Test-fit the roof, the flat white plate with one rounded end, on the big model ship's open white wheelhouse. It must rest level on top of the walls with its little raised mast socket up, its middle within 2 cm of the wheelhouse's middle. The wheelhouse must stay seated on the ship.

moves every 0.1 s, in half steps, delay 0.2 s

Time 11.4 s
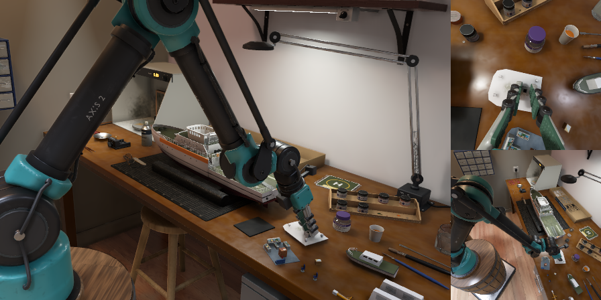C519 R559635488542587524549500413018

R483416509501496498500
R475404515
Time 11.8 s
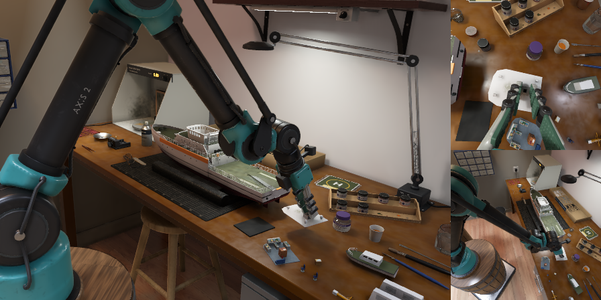C519 R557620489542587525552500414018

R457404526503494499500
R455406529503496499500
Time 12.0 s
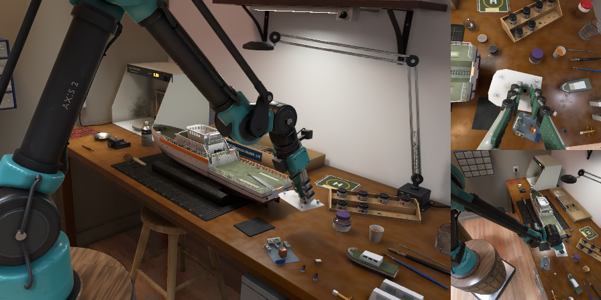C519 R553610491541588525553499415018

R452412534501496498500
R447418543501496498500
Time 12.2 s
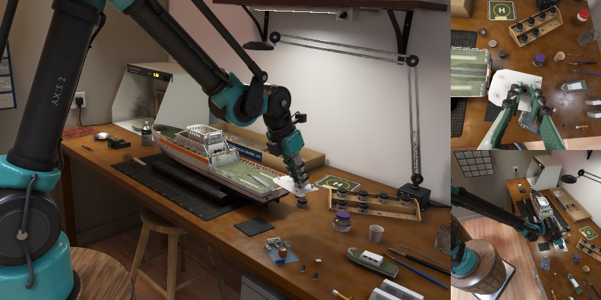C519 R549600494541587526554500416018

R442428554502494501500
R440438562502494501500
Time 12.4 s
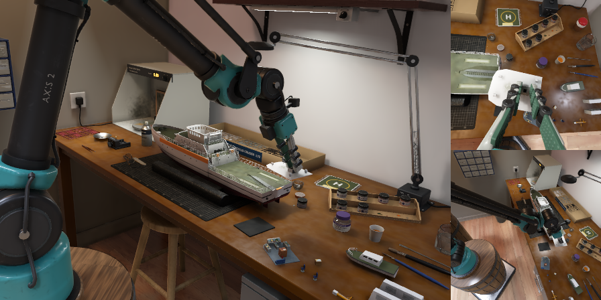C519 R543591498541587527555499417018

R439450568
R437460574501496498500
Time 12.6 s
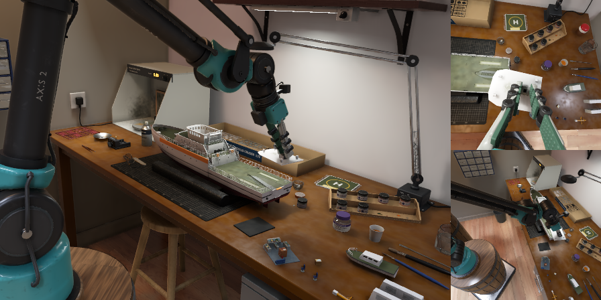C519 R537584504540588528557500418018

R437474579501494498500
R437484583502494501500
